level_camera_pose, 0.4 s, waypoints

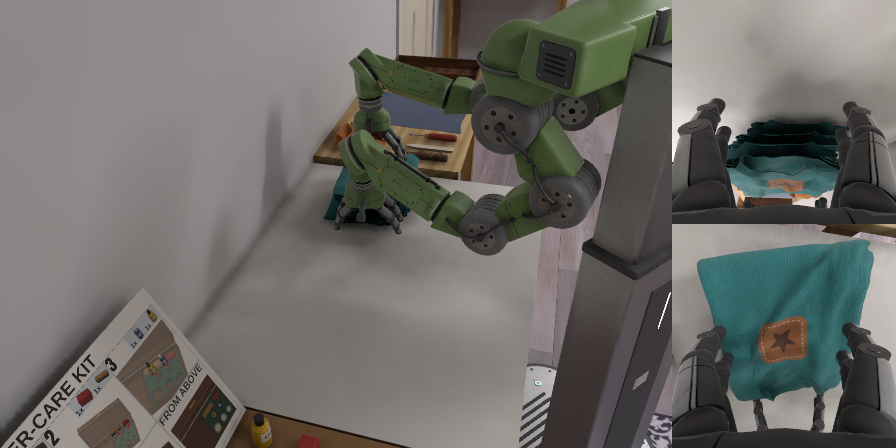R 62 797 1437, 6 100 -1, 98 -6 -19, 126, tips 18 -73 147, 18 73 147, -18 73 147, -18 -72 147. L 35 859 1241, 6 94 33, -98 0 19, 126, tips 18 74 147, 18 -74 147, -18 -74 147, -18 74 147. Base. Camera 916, -3 57 82, 100 5 0
R516699609506600499598494481126t500500500i500500500m500500500r500500500 L509715560506594533402500519126t500500500i500500500m500500500r500500500 B500500500

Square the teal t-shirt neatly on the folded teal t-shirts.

R518692614500600500598500481120t500505501i500492502m500492502r500506502
